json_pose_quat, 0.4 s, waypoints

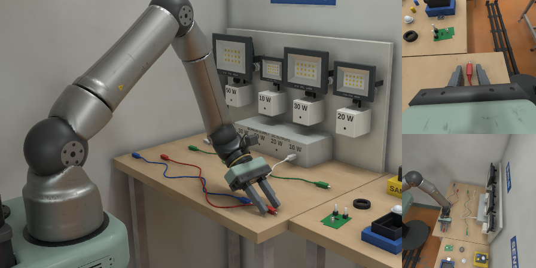R 523 -74 17, 3 -75 -66, -100 -4 0, 34. Base. Camera -291 -888 573, 57 76 -30, 79 -61 -4
{"arm": {"position": [0.523, -0.074, 0.017], "rotation": [0.284, 0.658, -0.631, 0.295], "gripper": 0.034}, "base": [0.000, 0.000, 0.000]}

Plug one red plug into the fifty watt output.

{"arm": {"position": [0.523, -0.073, 0.016], "rotation": [0.283, 0.661, -0.629, 0.296], "gripper": 0.000}}
